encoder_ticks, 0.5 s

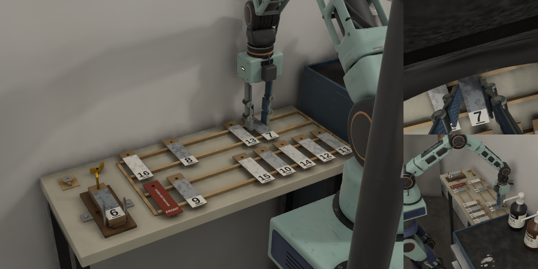R joints 14 50 -1 84 0 46 -14, 584 -140 30, 0 -1 -100, 0 -100 1, 35. Torso joints 396. Base. Camera -452 579 738, 76 -41 -51, -48 -88 -1
2202,2612,2041,3008,2049,2572,1888,35,396,0,0,2048

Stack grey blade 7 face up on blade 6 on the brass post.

2200,2598,2040,3013,2049,2582,1890,26,396,0,0,2048
